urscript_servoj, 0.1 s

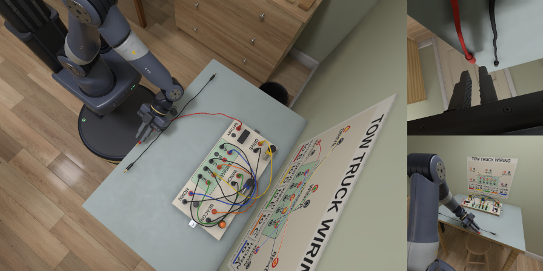R joints -15 37 105 -54 73 -37, 412 -87 37, -6 -82 -57, 100 -7 0, 14. Torso joints 384. Base. Camera 708 -175 831, -13 29 -95, 80 59 7
servoj([-0.2573, 0.6472, 1.8371, -0.9505, 1.2811, -0.6495])
rq_move(223)
set_torso([0.384])
set_base([0.000, 0.000, 0.0000])

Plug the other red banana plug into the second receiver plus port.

servoj([-0.2581, 0.6866, 1.8351, -0.9574, 1.2625, -0.6178])
set_base([0.000, 0.000, 0.0003])
